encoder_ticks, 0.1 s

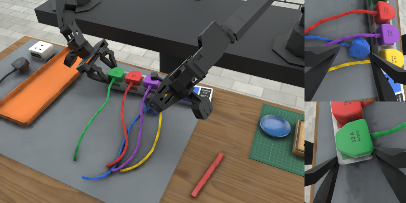R joints 36 36 100 57 39 76, 393 -90 791, -8 60 -80, 99 12 -1, 60. L joints 29 42 78 40 59 88, 469 112 829, -15 -55 -82, -98 19 6, 60. Camera 997 360 1384, -64 -32 -70, -43 90 -2
2463,2456,3183,2691,2495,2911,60,2380,2522,2934,2508,2716,3052,60

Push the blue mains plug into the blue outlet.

2463,2454,3191,2704,2489,2897,49,2424,2498,2933,2384,2698,3194,60
